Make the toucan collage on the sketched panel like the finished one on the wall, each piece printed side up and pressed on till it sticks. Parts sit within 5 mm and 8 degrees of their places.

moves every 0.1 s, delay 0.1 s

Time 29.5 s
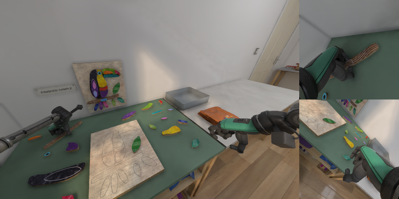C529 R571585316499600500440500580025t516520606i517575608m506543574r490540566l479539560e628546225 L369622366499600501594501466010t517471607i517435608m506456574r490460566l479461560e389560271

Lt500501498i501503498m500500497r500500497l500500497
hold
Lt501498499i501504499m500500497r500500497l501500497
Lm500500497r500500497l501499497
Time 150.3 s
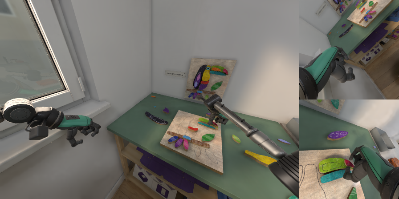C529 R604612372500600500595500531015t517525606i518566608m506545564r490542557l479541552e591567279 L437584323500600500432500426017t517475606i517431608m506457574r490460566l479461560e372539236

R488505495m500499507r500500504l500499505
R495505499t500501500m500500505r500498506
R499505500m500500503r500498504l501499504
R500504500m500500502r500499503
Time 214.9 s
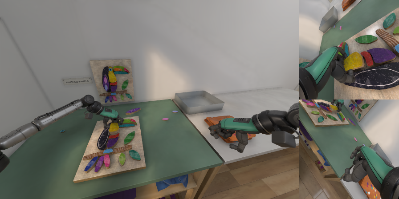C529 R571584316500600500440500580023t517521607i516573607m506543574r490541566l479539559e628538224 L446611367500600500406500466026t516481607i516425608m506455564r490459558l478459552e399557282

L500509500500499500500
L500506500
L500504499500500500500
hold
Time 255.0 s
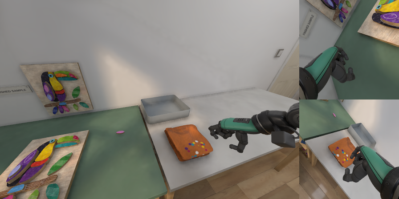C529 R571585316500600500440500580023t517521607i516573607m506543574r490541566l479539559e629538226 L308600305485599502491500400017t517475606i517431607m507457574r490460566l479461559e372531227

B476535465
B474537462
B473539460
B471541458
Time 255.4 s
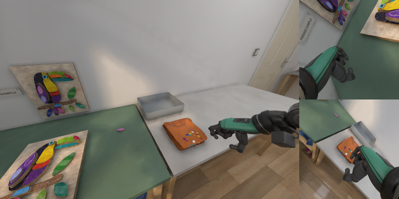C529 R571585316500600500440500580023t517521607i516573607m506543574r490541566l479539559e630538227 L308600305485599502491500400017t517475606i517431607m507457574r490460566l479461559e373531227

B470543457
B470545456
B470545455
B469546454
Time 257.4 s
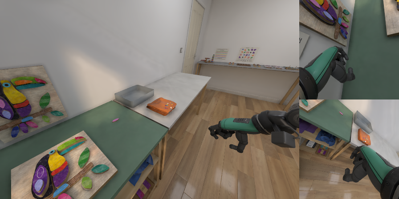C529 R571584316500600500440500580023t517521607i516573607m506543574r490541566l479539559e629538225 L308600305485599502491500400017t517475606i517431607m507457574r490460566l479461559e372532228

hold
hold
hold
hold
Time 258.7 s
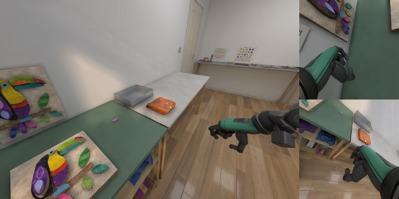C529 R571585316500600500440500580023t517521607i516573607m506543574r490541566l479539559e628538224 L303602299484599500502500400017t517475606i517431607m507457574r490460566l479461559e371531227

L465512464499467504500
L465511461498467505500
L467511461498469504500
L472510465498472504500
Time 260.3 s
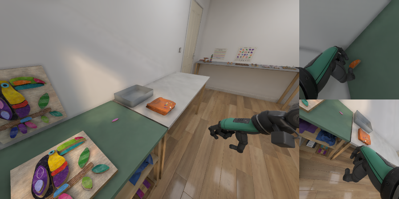C529 R571585316500600500440500580023t517521607i516573607m506543574r490541566l479539559e628538224 L277618269485597478582500443017t517475606i517431607m507457574r490460566l479461559e371533231

L500510500
L500504500
hold
hold
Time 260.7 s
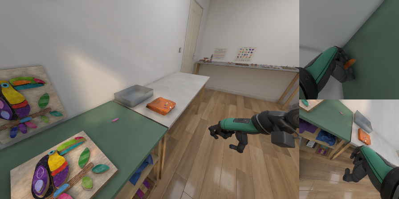C529 R571585316500600500440500580023t517521607i516573607m506543574r490541566l479539559e628538224 L278623269485596478583500445017t517475606i517431607m507457574r490460566l479461559e371536232

L500502500i500500501
L500503500
hold
Li500499501
L501503500500500499500
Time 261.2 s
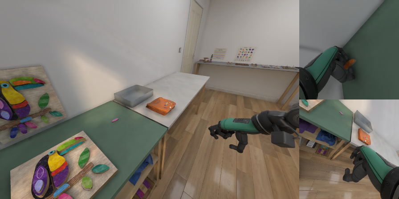C529 R571585316500600500440500580023t517521607i516573607m506543574r490541566l479539559e628538224 L277623269485596479583501445016t517475606i517431607m507457574r490460566l479461559e371537232

hold
Li500498501
Lt500497500i500502501
Lt500495500i500504501
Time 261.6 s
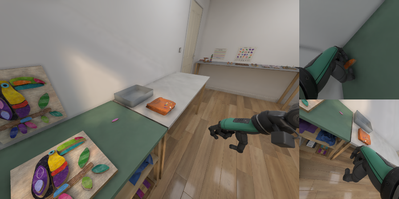C529 R571585316500600500440500580023t517521607i516573607m506543574r490541566l479539559e628538224 L277623269485597479583501445016t517475606i517431607m507457574r490460566l479461559e371537232

hold
Li500505500
Lt500498500i500505500
L501503499
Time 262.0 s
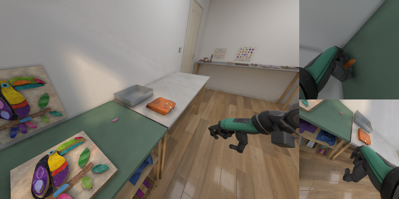C529 R571585316500600500440500580023t517521607i516573607m506543574r490541566l479539559e628538224 L277623269485597479583501445010t517471606i517434607m507457574r490460566l479461559e371537232

Lt500498500i500504501
Lt500501499i500501500
Lt500498499i500502499m500500497r500500498l500500498
Lr500500497
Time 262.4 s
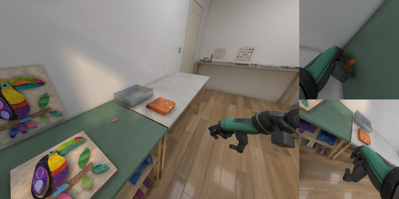C529 R571585316500600500440500580023t517521607i516573607m506543574r490541566l479539559e628538224 L277623269485597479583501445008t517470606i518438607m507457574r490460566l479461559e371537232

Lt501496499i501503499m500500497r500500497l501500497
Lm500500497r500500497
Li501504499m500500497r500500497l501499498
Lm500500497r500500497l500500498
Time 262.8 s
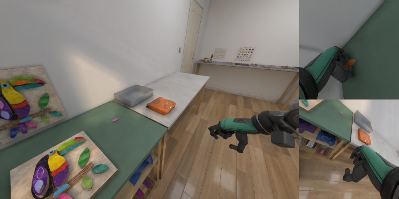C529 R571585316500600500440500580023t517521607i516573607m506543574r490541566l479539559e628538224 L277623269485597479583501445007t518469606i518438607m507457570r490460562l479460556e371537232

L501501500m500500497r500500497l500500498
L501495500
L500488502i500504499m500499497r500499498l500499498
L500484515t500498499
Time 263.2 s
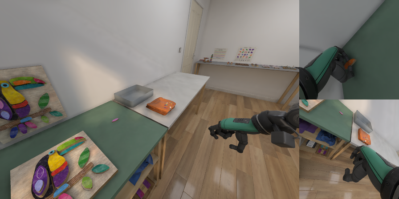C529 R571585316500600500440500580023t517521607i516573607m506543574r490541566l479539559e628538224 L278623269486597479583500445007t518469606i518438607m507457567r490460559l479460554e371536232

L501485531t500499499i500503499m500499500r500498500l500499500
L505490547500501500500
L509491555500502500500m500500502r500499502l501500502
L518493557500503500500
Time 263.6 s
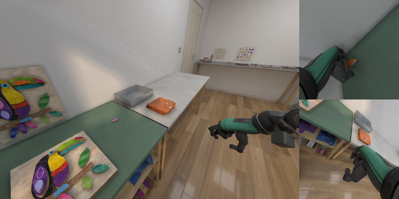C529 R571585316500600500440500580023t517521607i516573607m506543574r490541566l479539559e628538224 L279617283486597479583500444007t518469606i518438608m507456566r490458559l478459553e371539234

L526492556500503501500
L537492551500503501500
L546492545500503500500
L553493536500503500500
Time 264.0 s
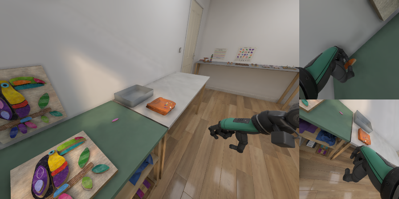C529 R571585316500600500440500580023t517521607i516573607m506543574r490541566l479539559e628538224 L292613305485597479581500441007t518469606i518438608m507456567r490458560l479459554e372545238

L558495530500503500500
L561497524500503500500t499499499
L563497520500503499500t499498499i501504498
L563496516500503499500m500500499r500500499l500500499
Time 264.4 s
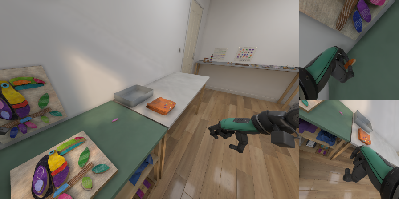C529 R571585316500600500440500580023t517521607i516573607m506543574r490541566l479539559e628538224 L316611317483596480578501438007t518469606i518438608m507456567r490458560l479459554e371538235

L564496514r499500498
L565497513500502499500m500500498l500500498
L565497513499502499500
L565497512499502499500r500499499
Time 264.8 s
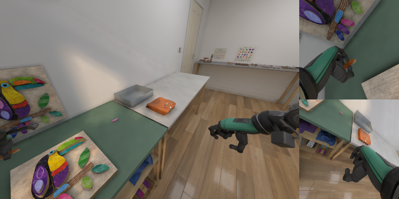C529 R571585316500600500440500580023t517521607i516573607m506543574r490541566l479539559e628538224 L343609323482597481576501435007t517469606i518438608m507456565r490458558l478459553e371535234

L565497512499502499500
L564497514500502499500
L562497515500502499500
L555497516
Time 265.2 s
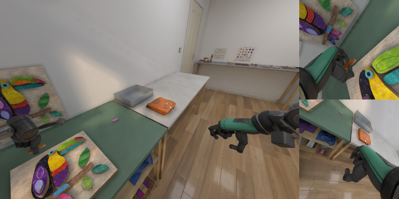C529 R571585316500600500440500580023t517521607i516573607m506543574r490541566l479539559e628538224 L366607328482597481574501433007t517469606i518438608m507456565r490458558l478459552e372544238

L547496516
L537497515
L528497512
L515498507t500500499i500503499m500500501r500500501l500500501
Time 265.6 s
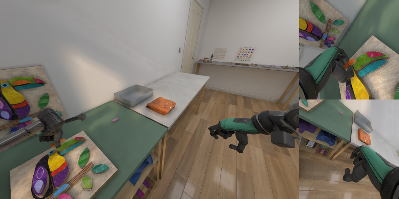C529 R571585316500600500440500580023t517521607i516573607m506543574r490541566l479539559e628538224 L386606334482597481574501433007t517469606i518438608m507456565r490458558l478459552e377561248

Lm500500502r500501501
L500501500r500501502l500500502
Lt500499500m500500502
L500501500
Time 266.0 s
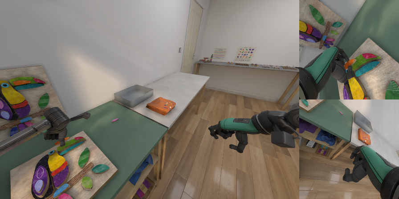C529 R571585316500600500440500580023t517521607i516573607m506543574r490541566l479539559e628538224 L390605336482597481574500433008t517470606i518438607m507456567r490458559l478459554e379564251

L500508501500502500500
L501515501499504500500
L501518501
L500515501
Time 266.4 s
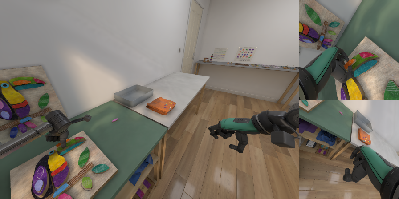C529 R571585316500600500440500580023t517521607i516573607m506543574r490541566l479539559e628538224 L391610336482596481572500430007t518469607i518438608m507456568r490458560l478459554e379564251

L500512500
L500508499
hold
L500503500
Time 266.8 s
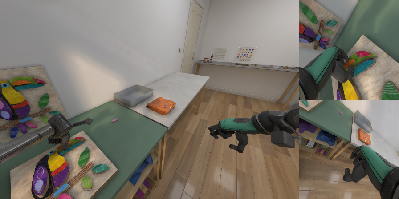C529 R571585316500600500440500580023t517521607i516573607m506543574r490541566l479539559e628538224 L390613337482596481571500430007t518469606i518438607m507456568r490458560l478459554e380566250

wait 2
L500500500t500498499i501504499m500500499r500500499l501500499
L501497500m500500498
L501496500r500499498
L502497500t499499499i500503498
L501501500r500500501
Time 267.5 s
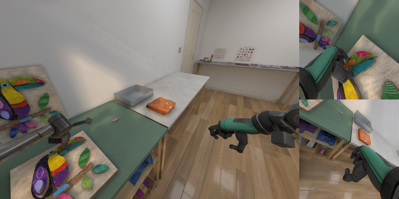C529 R571585316500600500440500580023t517521607i516573607m506543574r490541566l479539559e628538224 L391613336482596481571500430007t518469606i518438608m507456566r490458559l479459553e380566250

L500504500m500500501l500500501
L500504500m500500502
L500502500
Le498496500
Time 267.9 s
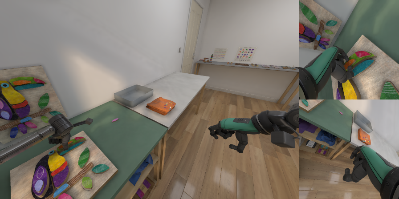C529 R571585316500600500440500580023t517521607i516573607m506543574r490541566l479539559e628538224 L391613337482596481571500430007t517469606i518438607m507456567r490458560l478459554e380566251

hold
hold
hold
Li500501500
Lt500501500i500499500
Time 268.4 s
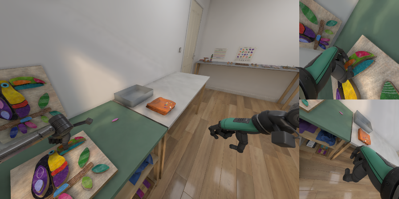C529 R571585316500600500440500580023t517521607i516573607m506543574r490541566l479539559e628538224 L391613337482597481571500430008t517470606i518437607m507456568r490458560l478459554e380565251

Lt500502500
Lt500503500i500498500
Lt500503501i500497501
Lt500503501i500496501
Li499496501
Lt500502500i499496501
hold
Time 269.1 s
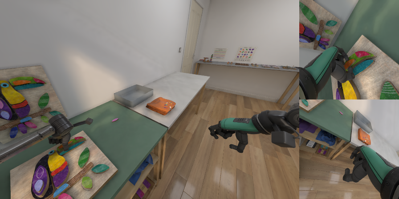C529 R571585316500600500440500580023t517521607i516573607m506543574r490541566l479539559e628538224 L391613337482597481571500430013t517473607i518435606m507456568r490458560l478459554e380565251

L499499500i499497501
L499493500i499497501
L501487499
L507490493i500501500m500500502r500500502l500500501
L513498487m500501504l500500502
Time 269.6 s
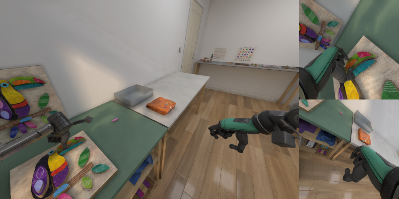C529 R571584316500600500440500580023t517521607i516573607m506543574r490541566l479539559e628538224 L392610336482596481571500430016t517474606i517431607m507456568r490458560l478459554e380564251

L510503489m500501505r500500503
L504505495l500500502
L500505499m500500502r500500502
L500504500r500500502l500500502
